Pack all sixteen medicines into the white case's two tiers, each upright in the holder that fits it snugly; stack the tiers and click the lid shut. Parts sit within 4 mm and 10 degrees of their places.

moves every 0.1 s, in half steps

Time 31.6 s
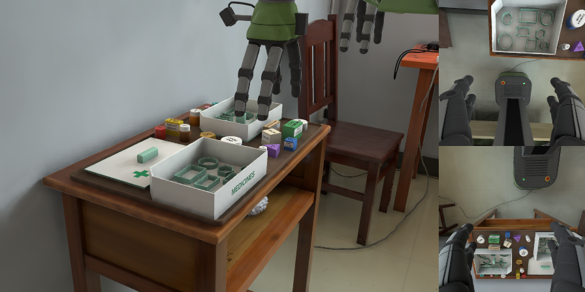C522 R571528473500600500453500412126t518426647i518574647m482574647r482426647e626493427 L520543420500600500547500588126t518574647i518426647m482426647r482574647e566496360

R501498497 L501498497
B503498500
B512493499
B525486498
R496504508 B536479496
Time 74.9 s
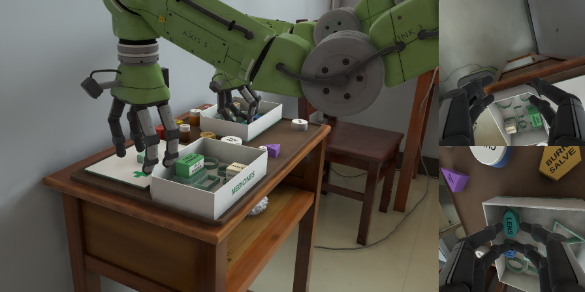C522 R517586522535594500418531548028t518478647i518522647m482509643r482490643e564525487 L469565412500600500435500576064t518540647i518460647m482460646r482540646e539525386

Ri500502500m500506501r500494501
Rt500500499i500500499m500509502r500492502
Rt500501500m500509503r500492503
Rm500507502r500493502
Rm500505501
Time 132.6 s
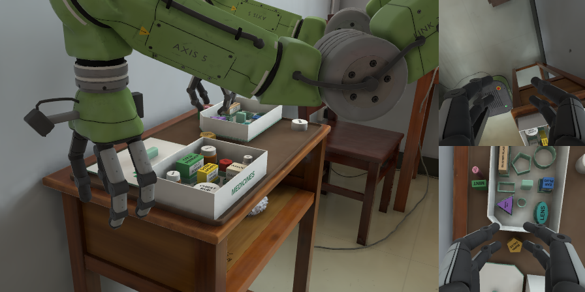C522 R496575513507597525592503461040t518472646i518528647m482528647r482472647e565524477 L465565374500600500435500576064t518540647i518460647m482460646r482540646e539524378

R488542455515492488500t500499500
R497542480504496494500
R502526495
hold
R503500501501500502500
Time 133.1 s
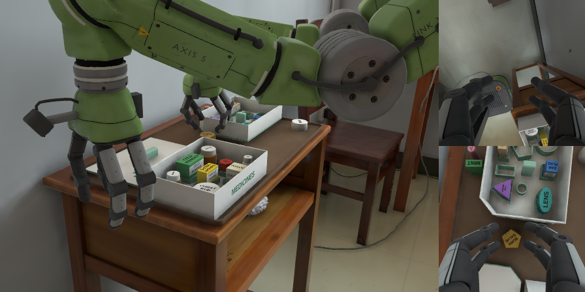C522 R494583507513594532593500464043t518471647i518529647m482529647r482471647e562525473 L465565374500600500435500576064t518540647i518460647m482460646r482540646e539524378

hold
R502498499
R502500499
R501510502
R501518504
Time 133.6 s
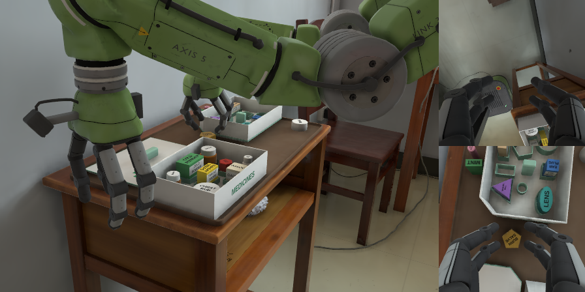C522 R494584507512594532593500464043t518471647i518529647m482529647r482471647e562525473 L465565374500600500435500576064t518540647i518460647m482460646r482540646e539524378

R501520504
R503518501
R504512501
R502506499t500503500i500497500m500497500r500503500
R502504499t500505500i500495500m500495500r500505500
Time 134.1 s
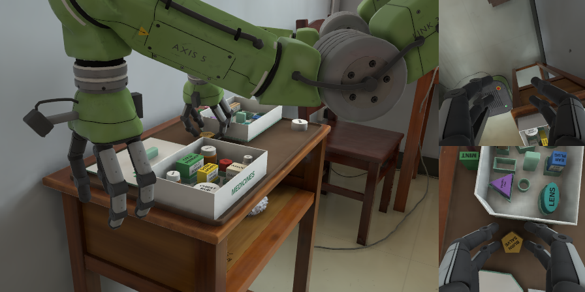C522 R494588507512594532593500464042t518472647i518529647m482529647r482471647e562526473 L465565374500600500435500576064t518540647i518460647m482460646r482540646e539524378

Rt500505500i500495500m500495500r500505500
Rt500505500i500495500m500495500r500505500
R503498501t500502499i500496499m500496499r500504499
Rt500506498i500491497m500490497r500510497
R503496501t500510496i500485494m500483494r500517494
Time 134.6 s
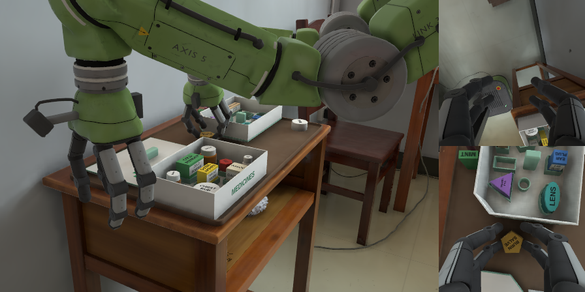C522 R494589507512594532593500464026t518479645i518521646m482524646r482477646e562526473 L465565374500600500435500576064t518540647i518460647m482460646r482540646e539524378

R502482499t500511496i500484494m500480493r500520493
R503464501i500489496
R503442503500502500500t500492504i500511505m500499501r500501501
R509426512500508500500i500515506
R523424534498524501500
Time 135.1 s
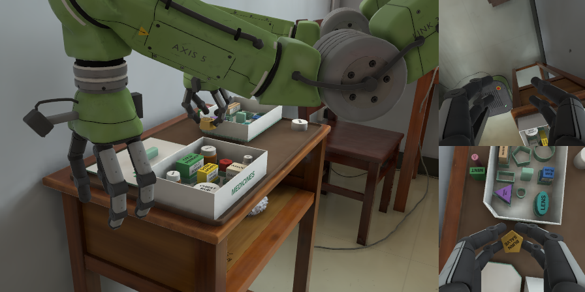C522 R495577508512594532592501462019t518481646i518516645m482524647r482476647e563523474 L465565374500600500435500576064t518540647i518460647m482460646r482540646e539524378

R538432558499542503500m500497500
R548458574499554503500m500496499r500503499
R553486581499558503500r500504499
R554504585499560503500m500496499
R556516584499560503500m500495499r500505499
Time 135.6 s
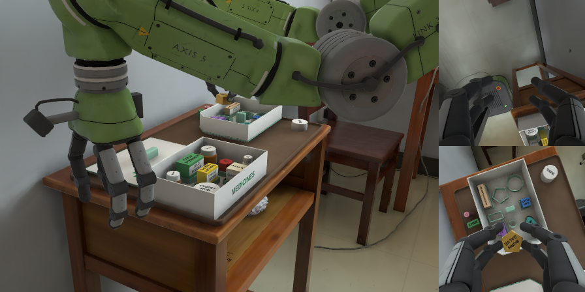C522 R507569527522595521564502423027t518479647i518521646m482523647r482476647e563520484 L465565374500600500435500576064t518540647i518460647m482460646r482540646e539524378

R553526581501560502500
R551534577501556502500
R545536566501548504500m500495498r500506498
R539534556503542503500m500494498
R530532540503530501500
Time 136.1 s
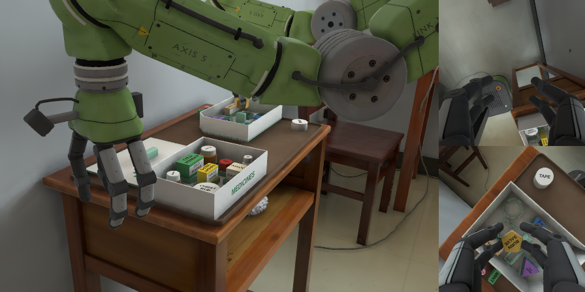C522 R520578547528596509520503402027t518479647i518521646m482523647r482477647e565521496 L465565374500600500435500576064t518540647i518460647m482460646r482540646e539524378

R518528525501518502500r500506498
R510518511501510502500m500493498r500507498
hold
hold
Rr500507498
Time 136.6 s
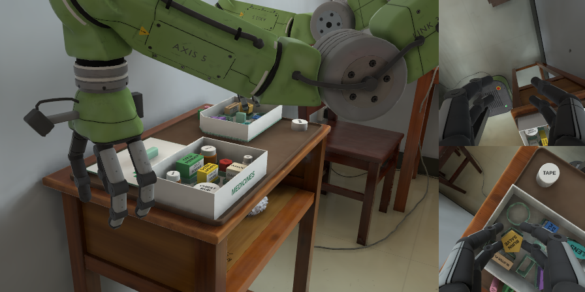C522 R522582550528596506510504401027t518479647i518521646m482523647r482477647e565522498 L465565374500600500435500576064t518540647i518460647m482460646r482540646e539524378

R502500499m500492498r500508498
R502508499503498501500
R502514499
R504516499502498499500
R502510499t500497500i500503500m500494498r500506498
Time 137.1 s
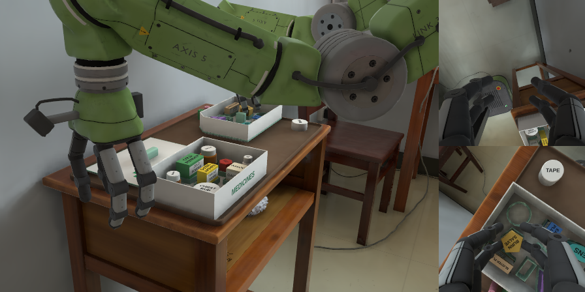C522 R522585550528596508511505401027t518479647i518521646m482523647r482477647e566523497 L465565374500600500435500576064t518540647i518460647m482460646r482540646e539524378

R502506499t500492500i500508500m500500498r500500498
Rm500501498r500499498
Rm500502499r500498499
Rm500502500r500498500
Rm500503501r500496501
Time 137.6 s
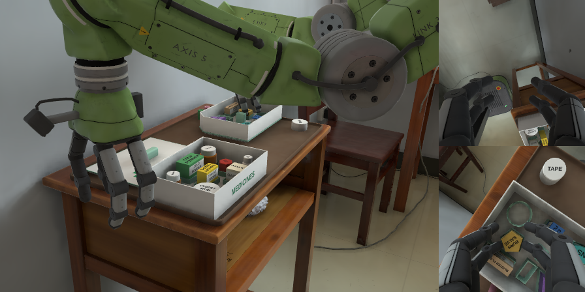C522 R522586550528596508512505401042t518471647i518529646m482525645r482475645e566523497 L465565374500600500435500576064t518540647i518460647m482460646r482540646e539524378

Rm500504501r500496501
hold
hold
R505484496
R511470494499498498500t500497500i500503500m500504500r500497500
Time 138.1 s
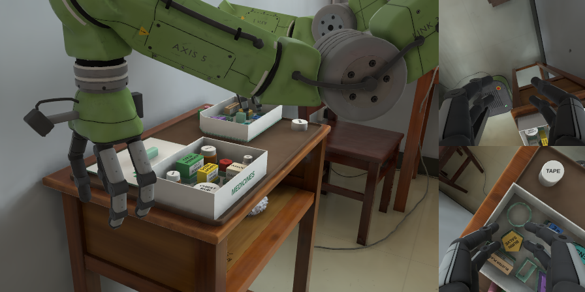C522 R523584550528596508512505401043t518471647i518529646m482529646r482471646e566523497 L465565374500600500435500576064t518540647i518460647m482460646r482540646e539524378

R523462487502496493500t500495500i500504500m500505500r500495500
R542460481502494487500t500496500
R564464470503492480500
R580474462503490473500
R591488456503488467500
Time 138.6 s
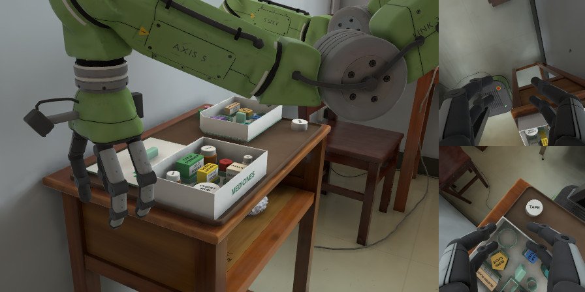C522 R538575543542590514520505402051t518467647i518533646m482533646r482467646e573523490 L465565374500600500435500576064t518540647i518460647m482460646r482540646e539524378

R592502456502488465500
R586516460501490468500
R571524468499492475500
R549532478499494481500
R531534486500496487500
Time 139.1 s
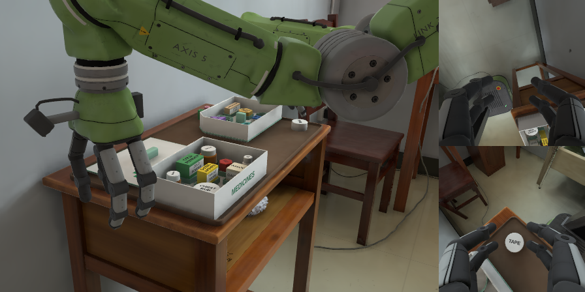C522 R557580534560578519529501404051t518467647i518533646m482533646r482467646e583526481 L465565374500600500435500576064t518540647i518460647m482460646r482540646e539524378

R515522495
hold
hold
hold
R502510499
R504520499
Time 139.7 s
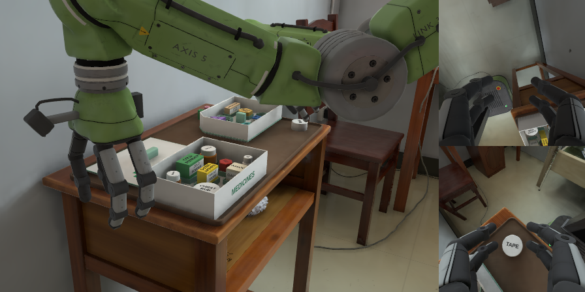C522 R558583534561577519529500404051t518467647i518533646m482533646r482467646e584527480 L465565374500600500435500576064t518540647i518460647m482460646r482540646e539524378

R502522499
R502518499
R502512499
R502508499
hold
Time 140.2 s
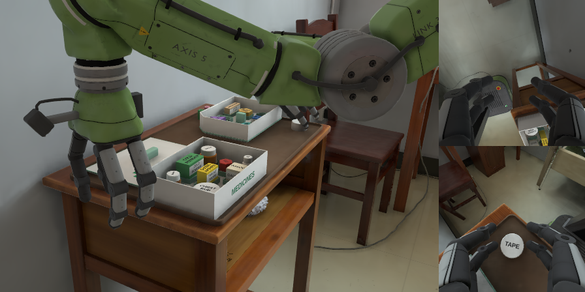C522 R558588534561577519529500404051t518467647i518533646m482533646r482467646e584530480 L465565374500600500435500576064t518540647i518460647m482460646r482540646e539524378

hold
Rt500503500i500498500m500498500r500502500
Rt500505500i500496500m500496500r500504500
Rt500505500i500495500m500496500r500504500
Rt500505500i500496500m500495500r500504500
Ri500496500m500496500r500504500
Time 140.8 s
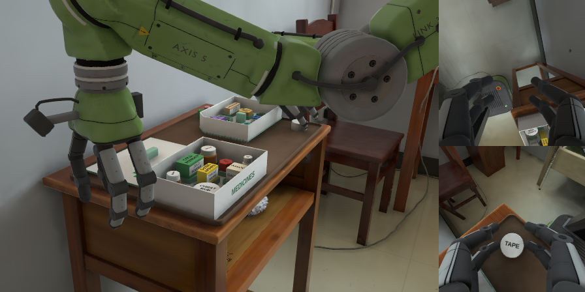C522 R558588534561577519529500404041t518472647i518529646m482529646r482471646e584530480 L465565374500600500435500576064t518540647i518460647m482460646r482540646e539524378

Rt500503499i500496499m500496499r500504499
Rt500506498i500490498m500490498r500510498
Rt500511496i500484495m500483495r500517495
R502498499t500511496i500484495m500481494r500520494
R499486503t500494502i500507503m500499501r500502501
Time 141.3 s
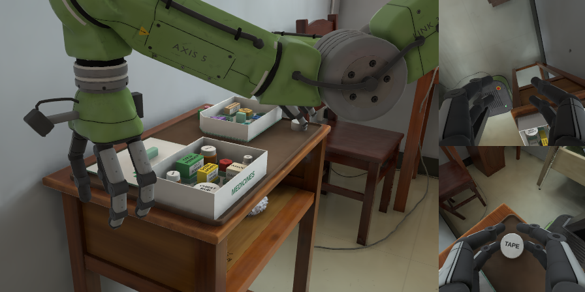C522 R558588534561577519529500404013t518484643i518513642m482527646r482473646e584530480 L465565374500600500435500576064t518540647i518460647m482460646r482540646e539524378

R493472505501500497500m500499501
R484458508
R475448513503502497500i500505501m500497500r500503500
R465436521504502494500m500496500
R453430528504502492500m500495499r500504499
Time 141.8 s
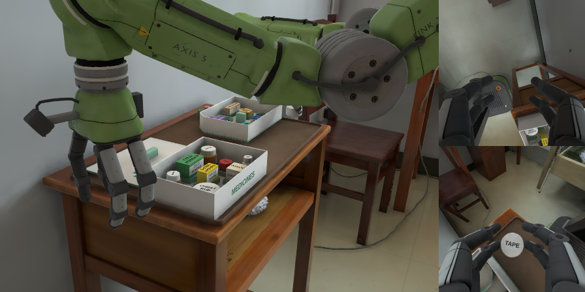C522 R553576537564574520529501404035t518474646i518525647m482528648r482472647e578522484 L465565374500600500435500576064t518540647i518460647m482460646r482540646e539524378

R440428535505502492500
R431438540505502492500r500505499
R435482537505502492500m500495499
R447530530505502492500m500494498e423466541 Le498502501
R472558517r500506498e448480527
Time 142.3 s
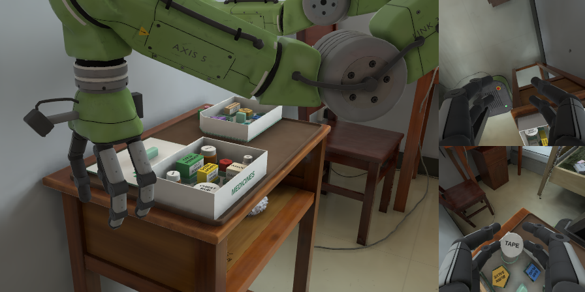C522 R536567547571567521526503404036t518474646i518526647m482527647r482472647e556508495 L465565374500600500435500576064t518540647i518460647m482460646r482540646e539524378

R491564505
R502556499
R502538499m500493498r500507498
R504522499
R502508499
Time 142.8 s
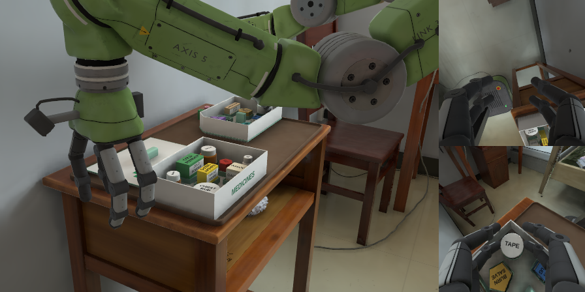C522 R535579548571567522526503404036t518474646i518526647m482527647r482473647e553511497 L465565374500600500435500576064t518540647i518460647m482460646r482540646e539525378

hold
Rm500492498r500508498
hold
R502500499
R500508500495500498500m500491498
R501516502492502496500r500509498
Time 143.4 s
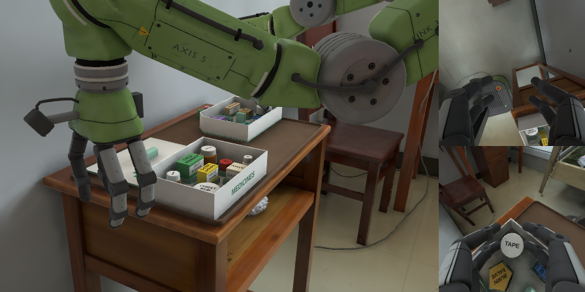C522 R534580548571567522527503404036t518474646i518526647m482527647r482473646e552511498 L465565374500600500435500576064t518540647i518460647m482460646r482540646e539525378

R503516501495502498500
R502512499t500497500i500504500m500494499r500506499
Rt500493500i500508499m500499499r500501499
Rt500493500m500501499r500499499
Ri500505500m500501499r500499499
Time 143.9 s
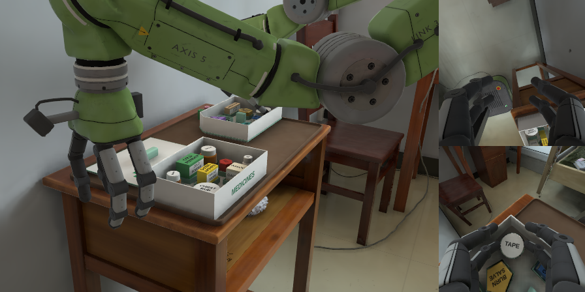C522 R534584548572567519526500403048t518468646i518532646m482528646r482472646e549510500 L465565374500600500435500576064t518540647i518460647m482460646r482540646e539525378

Rm500502499r500498500
R504500499m500502500r500498500
Rm500504501r500496501
R504498499
hold
hold
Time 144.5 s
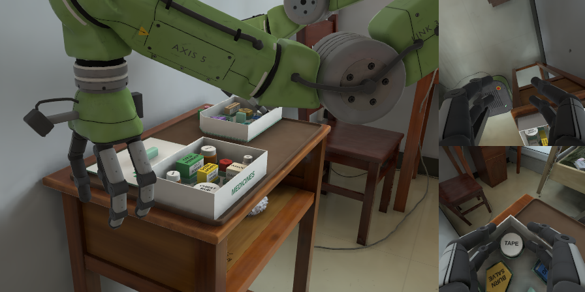C522 R534584548572567519526499403051t518466646i518534647m482533647r482467647e550510500 L465565374500600500435500576064t518540647i518460647m482460646r482540646e539525378

Rm500501500r500499500
hold
R500492500501502502500
R496482501504504505500
R489474504510508511500t500505500i500494500m500494500r500506500
R482474504514514516500t500511500i500489500m500489500r500512500
